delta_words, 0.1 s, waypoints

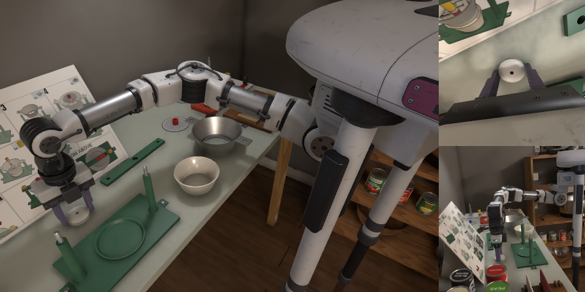R -341 544 444, -1 100 0, 69 1 72, 53. Base. Camera 1360, 0 61 79, 100 -1 0

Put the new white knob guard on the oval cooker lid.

R up 59 cw 1 close 11 B500501500
